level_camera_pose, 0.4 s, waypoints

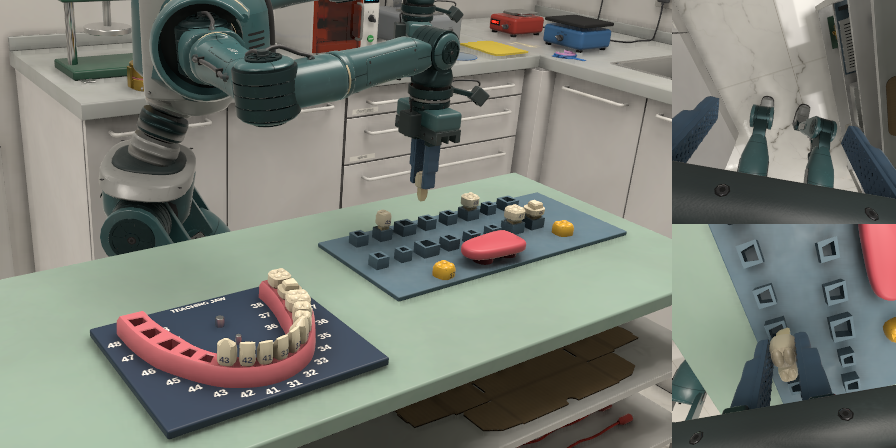R 162 453 1268, 1 100 0, 50 0 -86, 21. L 180 400 1740, 0 100 0, 7 0 -100, 110. Base. Camera 560, 2 39 92, 100 -5 0
R541613567501600500550500414021 L545600685500600500507500400110 B500500500

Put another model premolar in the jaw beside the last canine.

R520610534500600500527500404000
